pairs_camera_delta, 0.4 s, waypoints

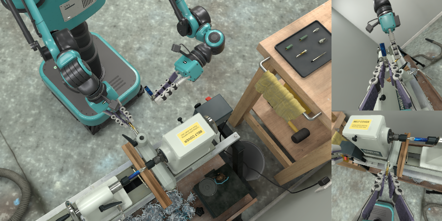R -130 32 1106, 46 53 71, -75 66 -1, 10. L -22 -43 1072, -71 70 -7, -49 -42 77, 11. Camera 1198, 5 -40 -91

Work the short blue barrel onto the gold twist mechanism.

R: position x=-8 y=-102 z=-17 rotation rx=+11.0 ry=+10.6 rz=-9.0 grip=-10 | L: position x=+9 y=+10 z=-5 rotation rx=-31.8 ry=+31.6 rz=-3.2 grip=-11
